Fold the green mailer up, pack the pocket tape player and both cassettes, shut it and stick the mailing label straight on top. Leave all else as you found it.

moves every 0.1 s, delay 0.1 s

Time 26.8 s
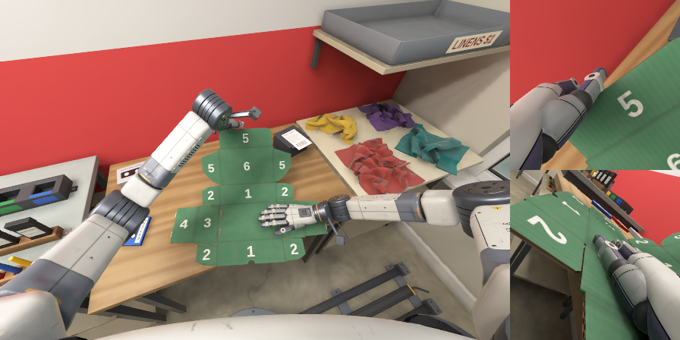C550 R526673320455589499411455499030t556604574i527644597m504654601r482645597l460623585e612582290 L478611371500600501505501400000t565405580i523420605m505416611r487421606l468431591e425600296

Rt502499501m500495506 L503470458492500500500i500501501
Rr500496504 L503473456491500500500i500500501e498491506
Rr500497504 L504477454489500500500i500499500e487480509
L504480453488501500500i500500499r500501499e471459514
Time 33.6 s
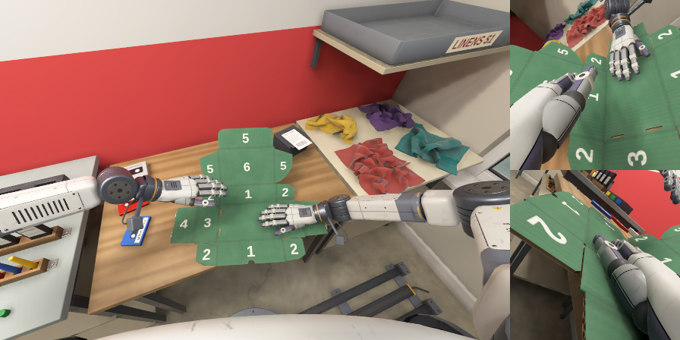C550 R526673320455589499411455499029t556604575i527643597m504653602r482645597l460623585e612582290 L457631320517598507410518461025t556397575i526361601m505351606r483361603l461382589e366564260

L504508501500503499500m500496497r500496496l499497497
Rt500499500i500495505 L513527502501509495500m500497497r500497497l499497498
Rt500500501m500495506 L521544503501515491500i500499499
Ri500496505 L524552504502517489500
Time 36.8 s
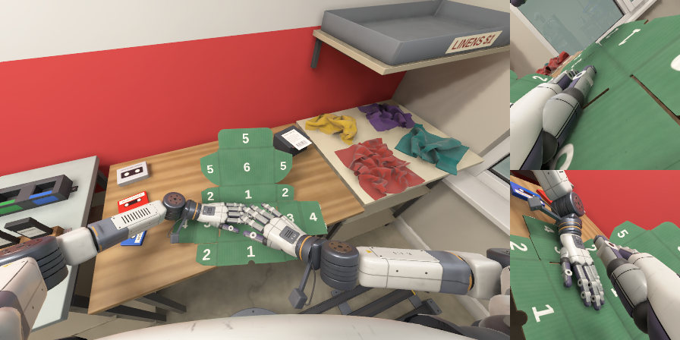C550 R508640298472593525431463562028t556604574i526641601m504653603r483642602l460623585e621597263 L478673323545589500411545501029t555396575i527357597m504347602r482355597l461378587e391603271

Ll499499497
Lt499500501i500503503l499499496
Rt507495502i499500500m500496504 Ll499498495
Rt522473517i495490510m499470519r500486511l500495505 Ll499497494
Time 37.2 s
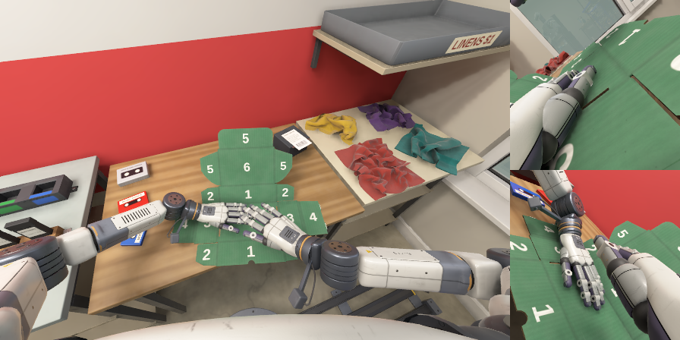C550 R508640298472593525431463562028t556604574i526641601m504653603r483642602l460623585e621597263 L478673322545589500411545501030t556396575i527356597m504346601r482355597l460377585e391603271

Rt518443535i491476518m500418516r503438518l504469518 Lt499500501m500504505l500499500
Rt489417546i490473518m502399477r506405490l513430508 Ll501501503
Rt443408535i494476513m503424456r507416455l517423476 Ll501502503
Rt446439518r504459448l511447459 Lt501501501i500504504l501502502
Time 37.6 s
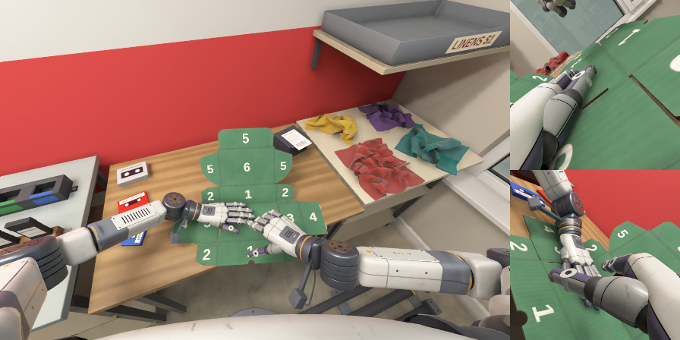C550 R508640298472593525431463562032t568539615i517614620m504557607r487561612l471572602e621597263 L478673322545589500411545501030t556396574i527356596m504346601r482355597l460376584e391603271

Rt460466502l507484467
Rt486486497m500498493r500499491l504499488
Rt492499499i499496501m500500495r500500495l502501495 Lr500502501
Rt496512500i499489502 Li500504505
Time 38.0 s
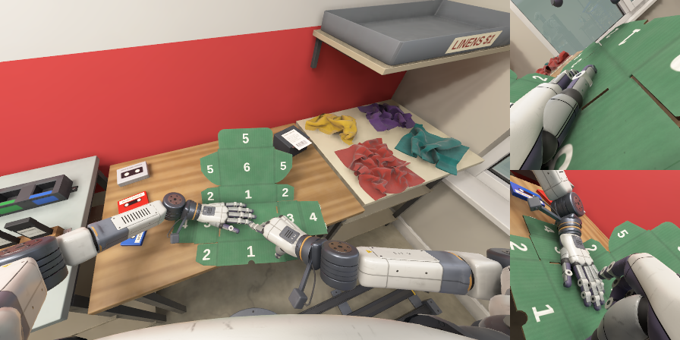C550 R508640298472593525431463562069t518490624i516606624m506543577r490540569l478539563e621597263 L478673322545589500411545501030t556396574i527357596m504346602r482355597l460377585e391603271

Ri500489501 Lr500503502
Rt500511496i500486496 Lr500502502
Rt500509491i500489492 Lt500500501r499501501
Rt500505493
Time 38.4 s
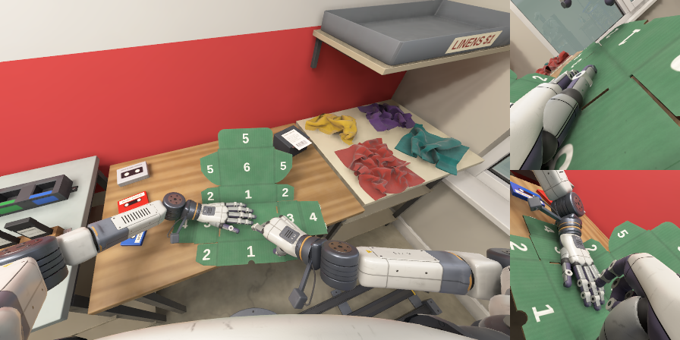C550 R508640298472593525431463562046t515505623i515589624m506544575r490540566l479539560e621597263 L478673322545589500411545501030t556396574i527356597m504346602r482355597l460377585e391603271

Rt500502495i500496493 Lm500505505
Rt500502498i500499500 Lt499500501r500501501
Rt500508498i501493500m500500498r500501498l500500498 Lt500501501
Rt500503499i500498500m500500499r500501500l500500499
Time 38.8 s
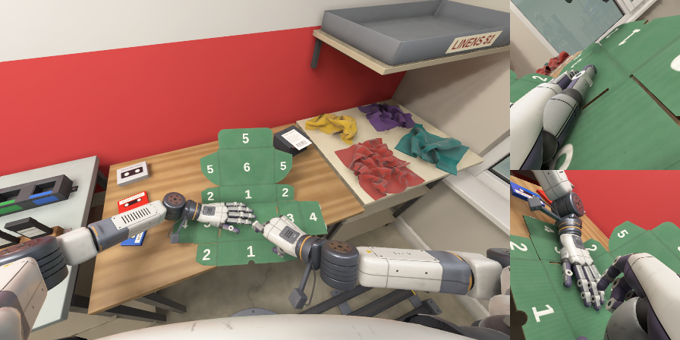C550 R508640298472593525431463562039t515510616i515584617m506544575r490540566l479539560e621597263 L478673322545589499411545501029t556396574i527356597m504346602r482355596l460377585e391603271

Rt500507499i501493498m500500498r500500498l500500498 Lr500500501
Rt501510498i501490496m500500497r500500497l501500497
Rt501513498i501488497 Lt500500501r500501502
Rt501508498i501493498m500500497r500500497 Lt499500501r500503503
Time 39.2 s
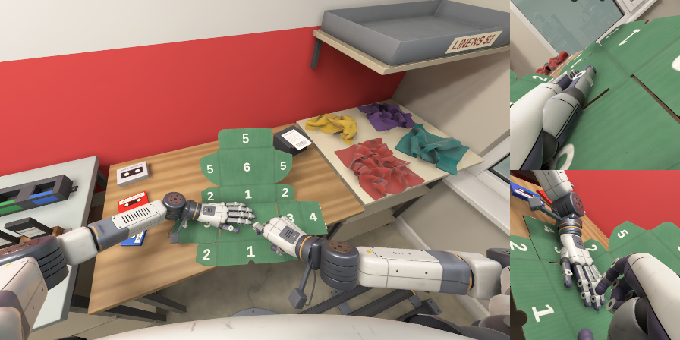C550 R508640298472593525431463562024t516520615i516573615m506544572r490540563l479539557e621597263 L478673322545589499411545501029t555396574i527356597m505346602r482354596l460377585e391603271

Rt499489499i498512500m500500503r500500502l500500502 Lt500500501r500503503
Ri498514501r500500502
Rm500500504l500500503 Lr501503504
Ri500504500r500500502 Lt501501500
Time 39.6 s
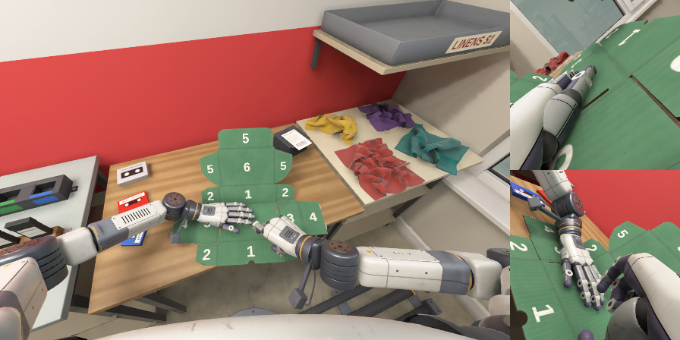C550 R508640298472593525431463562034t515514613i515581614m506544573r490540564l479539558e621597263 L478673322545589500411545501029t556396574i527356597m504347602r482355597l460377585e391603271

R499504499500503500500t499498500 Lm500505506
R496513495500510500500 Lt500501501
R493520491500516500500t501500500 Lt500500501
R491522489500519500500t501500500 Lt502501501
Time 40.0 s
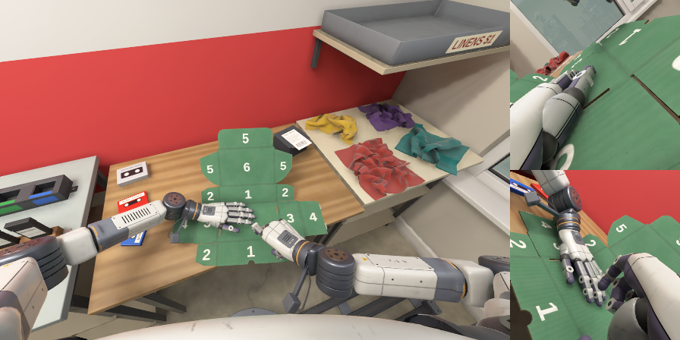C550 R507643297474593527436463568038t514511613i515583614m506544574r490540566l479539559e619601261 L478673322545589500411545501029t555396574i527357597m505347602r483355598l460377585e391603271

R492524489500519500500 Lt500500501i500504504m499505505r500502503
R492527490500518500500 Lt501501500m500504505
R493528494500515500500e475525480 Lr500502502
R496526503500509500500e484514492 Lt501501500i500504504m500504504r501505506
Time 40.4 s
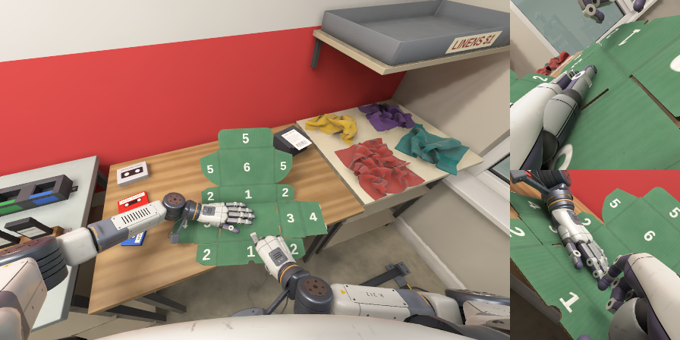C550 R504653292482593533456463582037t515511613i515583614m506544574r490540566l479539559e609616251 L478673322545589500411545501030t557397574i527357597m504346602r482355598l460377585e391603271

R498518511 Lr501502502
R499503516 Lt500500501
R499489516 Lt498499501m499505504
R500479513 Lr500502501
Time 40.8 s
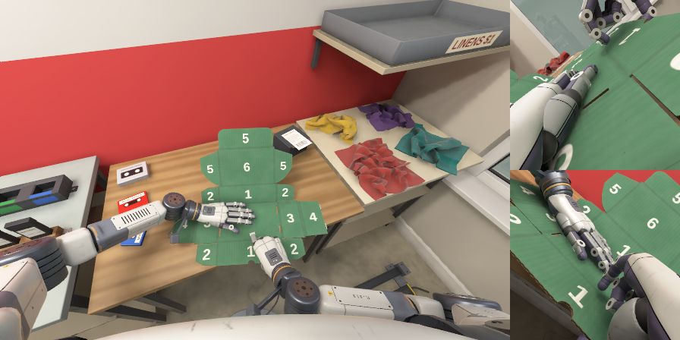C550 R503658296484593534460462584038t516510613i515583614m506544574r490540566l479539559e604620250 L478673322546589500411546501029t557397574i527357597m505347602r483356598l460377585e391603270

R500474511 Lt501501500r500502500
R499472513 Lt499500500m499506506
R498474518t498502500e497496520 Lt500501500
R498477522t498503499 Lr500503501
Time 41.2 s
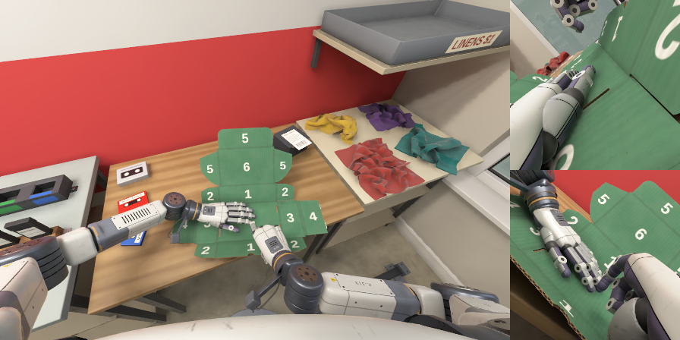C550 R503648301484593534460462584040t516509614i515583614m506544574r490540566l479539559e604619254 L478673323545589500411545501028t554396574i527357597m504347602r482356597l460377585e391603271

R498481525 Lr500499499
R498487528t498504499 Lt504501501r500498498
R498492531 Lt505502501m500506506r500498498
R498498531t498504498 Lt504501501r500501502
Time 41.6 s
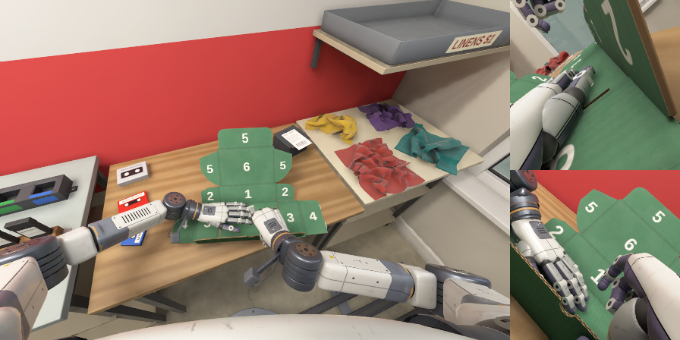C550 R502642311484593534460463584039t516509614i515583614m506544574r490540566l479539559e603617262 L478673323545589499411545501029t555396574i527357597m504347602r482355595l460377585e391603271

R498503531t498504498e497494517 Lt500500501i500504505
R499509530 Lm501505507r500501502
R499511526 Lt500500501r500499500
R500508516
